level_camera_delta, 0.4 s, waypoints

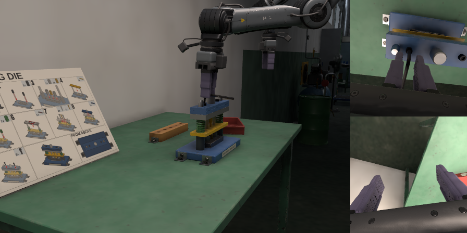R 445 58 1656, 0 100 0, -3 0 -100, 94. L 98 115 1018, -5 100 3, 51 0 86, 22. Base. Camera 1160, 0 18 98, 100 0 0

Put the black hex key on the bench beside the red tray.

R500500500 L500500500500500500478 B500500500
